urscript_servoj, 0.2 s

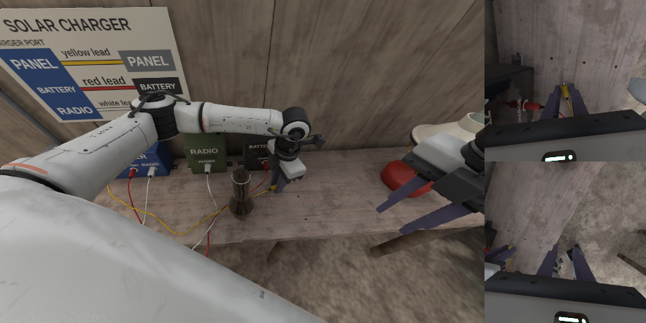R joints 119 50 -108 119 -71 86 -75, 381 -201 177, 0 0 -100, -63 -78 0, 37. L joints 78 18 -88 89 -102 87 -156, 463 43 16, 1 0 -100, -73 -69 0, 24. Torso joints 330. Base. Camera 141 31 495, 60 26 -76, 40 -92 0
servoj([2.0783, 0.8682, -1.8831, 2.0783, -1.2475, 1.4947, -1.3128]) # right
rq_move(181) # right
servoj([1.3554, 0.3224, -1.5381, 1.5569, -1.7799, 1.5260, -2.7186]) # left
rq_move(207) # left
set_torso([0.330])
set_base([0.000, 0.000, 0.0000])

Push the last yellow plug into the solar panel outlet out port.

servoj([1.3523, 0.3504, -1.5382, 1.5976, -1.7812, 1.5283, -2.6907]) # left
set_base([0.000, 0.000, -0.0001])
